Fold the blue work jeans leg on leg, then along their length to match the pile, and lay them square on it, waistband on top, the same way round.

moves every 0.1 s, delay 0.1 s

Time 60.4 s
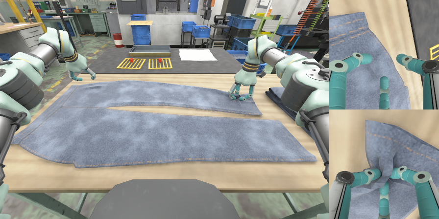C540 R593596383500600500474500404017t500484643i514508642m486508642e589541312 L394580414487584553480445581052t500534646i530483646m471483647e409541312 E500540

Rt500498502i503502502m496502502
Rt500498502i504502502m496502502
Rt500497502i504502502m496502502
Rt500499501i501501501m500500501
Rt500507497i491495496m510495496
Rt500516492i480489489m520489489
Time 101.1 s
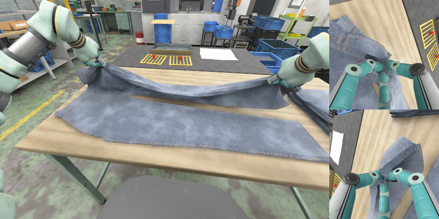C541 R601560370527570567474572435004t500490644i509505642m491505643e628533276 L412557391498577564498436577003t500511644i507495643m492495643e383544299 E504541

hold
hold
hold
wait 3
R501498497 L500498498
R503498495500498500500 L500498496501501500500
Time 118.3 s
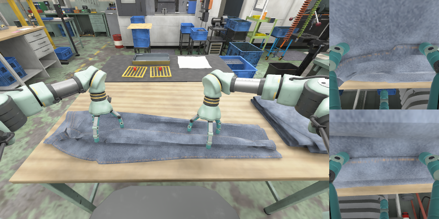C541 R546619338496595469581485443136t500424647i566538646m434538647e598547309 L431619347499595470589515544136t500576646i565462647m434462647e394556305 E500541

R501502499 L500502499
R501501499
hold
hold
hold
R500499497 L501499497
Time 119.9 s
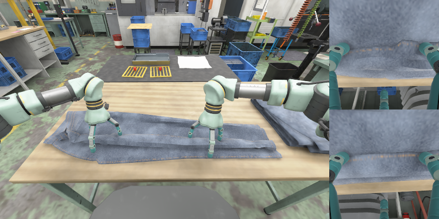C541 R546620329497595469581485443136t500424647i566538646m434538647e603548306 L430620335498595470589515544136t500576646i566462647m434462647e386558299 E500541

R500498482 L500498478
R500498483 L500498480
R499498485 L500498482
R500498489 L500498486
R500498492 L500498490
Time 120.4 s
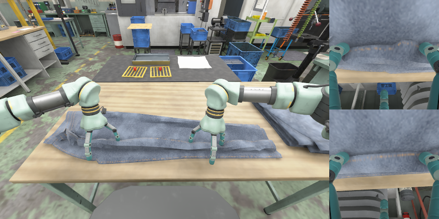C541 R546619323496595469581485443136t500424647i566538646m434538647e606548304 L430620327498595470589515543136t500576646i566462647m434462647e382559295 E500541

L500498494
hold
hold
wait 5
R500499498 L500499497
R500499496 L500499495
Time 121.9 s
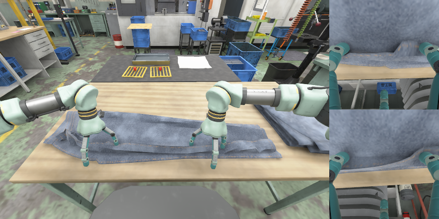C541 R546619319496595469581485443136t500424647i566538646m434538647e608548303 L430619322499595470589515544136t500576646i566462647m434462647e379559292 E500541

R500497485 L499497479
R500496485 L499497480
R500496485 L499496479
R500495486 L500496479
R500495486 L500495480499500501500
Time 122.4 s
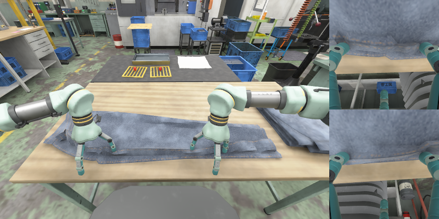C541 R546618313496595469581485443136t500424647i566538646m434538647e610548301 L429619313499595470589515544136t500576646i566462647m434462647e375559287 E500541

R501494487 L500494482
R501494488 L500494484
R501495491 L499495487
L500496491
R500498496 L500497495
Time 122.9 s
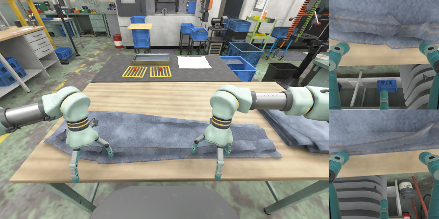C541 R546616309496595469581485443136t500424647i566538646m434538647e612548300 L429617307498595469589516544136t500576646i566462647m434462647e373559285 E500541

hold
hold
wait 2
R502495499 L500495499
R504491500 L499491500
R508482501 L498483501
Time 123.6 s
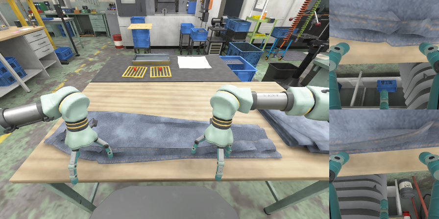C541 R546615308496595469581485443136t500424647i566538646m434538647e612547300 L429616307498595469589516543136t500576646i566462647m434462647e373558285 E500541

R512475502 L497476503
R520471504500499500500 L494472506
R527472505 L490471510500501500500
R535477509 L485475516
R540482512500498500500 L480480522500501500500
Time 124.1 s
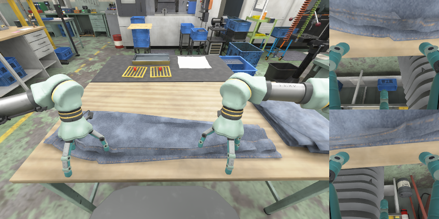C541 R553606310497595469581485444136t500424647i566538646m434538647e616542296 L426607310498595469589516543136t500576646i566462647m434462647e372554285 E500541

R545486515 L476485529500502500500
R548488518500497499500 L473488533
R551491520 L472490536500502500500
R551493522500497499500 L471492537
R550496522 L473495537501502501500
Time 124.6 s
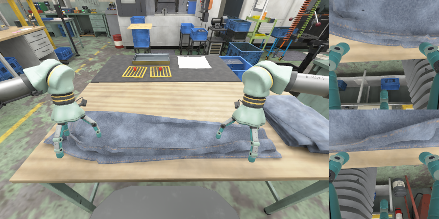C541 R574601318498595469583484446136t500424647i566538646m434538647e624536286 L415601324498595469590516541136t500576646i566462647m434462647e374546286 E500541

R548499523 L476498537
R545503524 L479502537
R543507525 L481505537
R537509523 L484506533
R530510519 L487506528
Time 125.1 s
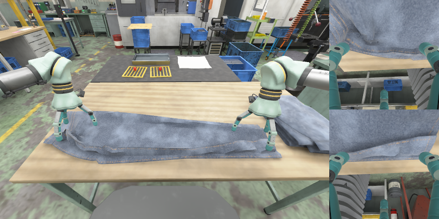C541 R593603328498595469584484447136t500424647i566538646m434538647e625536284 L406602340497595469590516540136t500576646i566462647m434462647e380544293 E500541

R522508514 L491506519
R514506508 L494504512
R507502504
R503500501 L499500502
hold
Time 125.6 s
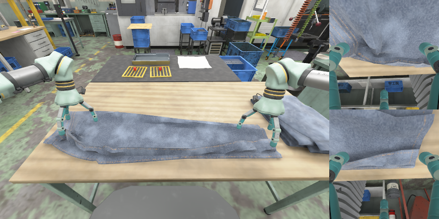C541 R599605332499595469584484448136t500424647i566538646m434538647e624537285 L403604346497595469590516540136t500576646i566462647m434462647e383544296 E500541

hold
hold
R499500499 L500500498
R499502499 L500502497500501500500
R499505499 L500505495500502500500
R499508498 L500508493500503499500
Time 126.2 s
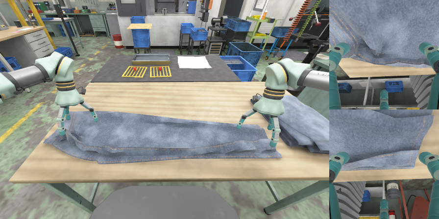C541 R599606333499595469584484448136t500424647i566538646m434538647e624538285 L403605345496595469591516539136t500576646i566462647m434462647e383544296 E500541

R499512498 L500511491500504500500
R499516498 L500514489500505500500e495513496
R499519497 L500517487500507500500
R499521497 L500519485500508500500
R499521496 L499519484500509500500
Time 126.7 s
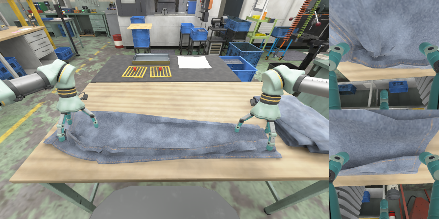C541 R599613332499595469584484448136t500424647i566538646m434538647e625541286 L403612341494595470593516532136t500576646i566462647m434462647e380549294 E500541

R499518496 L499518483500509500500
R499514495 L499514482500509500500
R499509494 L499510481500509500500
R499505492 L498505482
R500501489 L496502482
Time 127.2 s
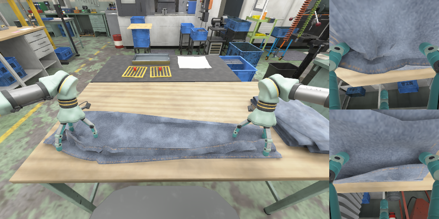C541 R598619330499595469584484448136t500424647i566538646m434538647e625545285 L403618334490595471597516520136t500576646i566462647m434462647e376552289 E500541

R500499486 L495500482
R500498483 L493499482
R500497481 L493499483
R500497479 L492499483
R500497479 L491499483
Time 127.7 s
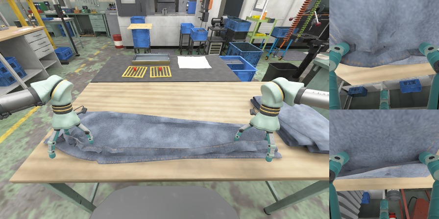C541 R598619324499595469584484448136t500424647i566538646m434538647e629545281 L400618328490595471597516519136t500576646i566462647m434462647e372552284 E500541

R500497479 L491499483
R500497480 L491499483
R500496480 L491498483
R501495480 L492497483
R501495481 L492497483
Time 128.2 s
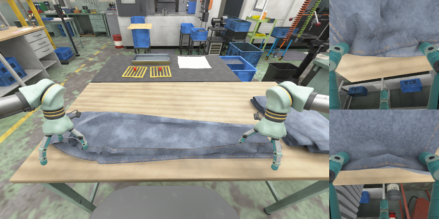C541 R598618316499595469584484448136t500424647i566538646m434538647e633545274 L396618321490595471597516519136t500576646i566462647m434462647e367552277 E500541

R501494481 L492496483
R501494482 L492496484
R501494484 L493496486
R501495486 L494496488
R500495489 L495496490
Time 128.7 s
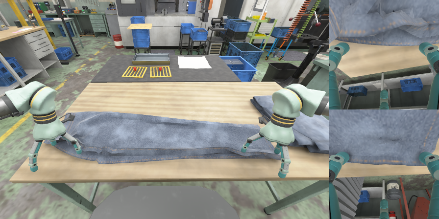C541 R599616309499595469584484448136t500424647i566538646m434538647e636545269 L393617315490595471597516519136t500576646i566462647m434462647e364551272 E500541

R500496490 L495497492
R500496493 L497498494
R500497495 L498498496
hold
hold
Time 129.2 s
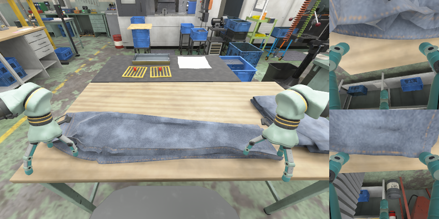C541 R599615307499595469584484448136t500424647i566538646m434538647e637545267 L392616313490595471597516519136t500576646i566462647m434462647e363551270 E500541

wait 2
R500498499t500507500i493496500m506497500 L500498499t500493500i495503499m505503499
R500496499t500512500i489494500m510494500e498495503 L500496499t500487500i490506499m509505499
R500493499t500511500i489494500m510494500 L500494499i490506500m509505500
R500490499t500507500i489494500m510494500 L500491499t500493500i489506500m510506500
R500486499t500505500i489493500m510494500 L500488499t500496500i489507500m511506500
R499483499t500504500i489494500m510494500 L501486498t500496500i489506500m510506500
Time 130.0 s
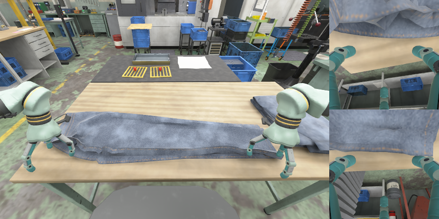C541 R599613307499595469584484448107t500437647i552530646m447531647e637543267 L392614313490595471597516519108t500563647i553469646m446469647e363550269 E500541

R498481499t500506500i489494500m510494500 L502483499t500495500i489506500m510506500
R497480499t500508500i489494500m510494500 L502482499t500493500i489506500m510506500
R497483499501499500500t500509500i489494500m510494500 L503482499t500491500i490506500m510506500
R496487499t500509500i491494500m510494500 L503485499t500491500i490506500m510506500
R493492499503499500500t500509500i496498500m504498500 L504489499502499499500t500491500i496503500m509505500
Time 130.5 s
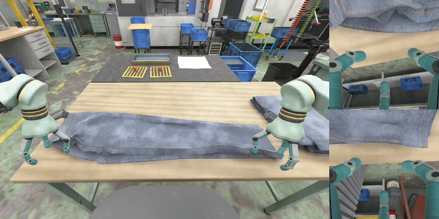C541 R598607307499595470584484448076t500448647i536521646m462522647e637541266 L393608313490595471597516519077t500553647i537478646m461478647e363548269 E500541

R489496500505499500500t500511500i497498500m505498500 L505493499503498499500t500489500i496503500m505502500
R484497502506499500500t500512500m504498500 L507495500505497499500t500488500m504502500
R480498503506499500500t500505499i493496498m508495498 L509497501506496499500t500498499i496502499m504502499
R475498505506499500500t500514496i480488493m521487493 L512497502507495499500t500491498i485508496m515509496
R471498506507499500500t500504499i497498499m503498499 L515497504507495498500t500498500i498501500m502501500
